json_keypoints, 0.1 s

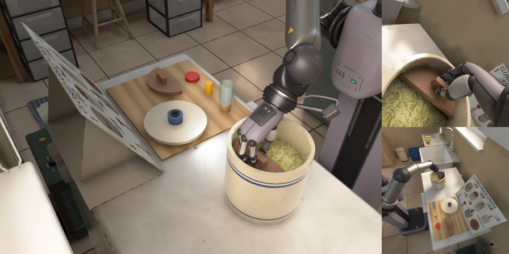R 526 122 144, 0 0 -100, 100 6 0, 9, tips 11 24 105, 20 46 106, 4 46 105, -9 37 46. Base. Camera 875 481 684, -36 -64 -68, -86 51 -2
{"arm": {"points": [526.3, 122.2, 264.5, 511.8, 121.4, 144.5, 540.7, 123.1, 144.5], "thumb": [11.4, 24.4, 104.6], "index": [19.7, 45.5, 105.6], "middle": [4.3, 46.5, 104.7], "ring": [-8.7, 36.5, 46.5]}, "base": [0.0, 0.0, 0.000]}

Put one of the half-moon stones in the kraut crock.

{"arm": {"points": [526.1, 122.0, 259.9, 516.2, 121.5, 139.9, 536.2, 122.7, 139.9], "thumb": [13.7, 41.1, 98.7], "index": [17.6, 35.9, 101.7], "middle": [4.8, 40.7, 102.1], "ring": [-8.7, 36.5, 46.4]}}
